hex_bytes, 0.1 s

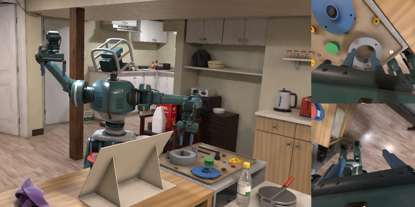R -571 185 1774, 0 100 0, -100 0 6, 110. L 196 524 1671, -1 100 -1, -96 -1 26, 44. Base. Camera 652, 1 18 98, 100 -5 0

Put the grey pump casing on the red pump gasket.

80080080080080080000077078184C8038027F39A9800800800
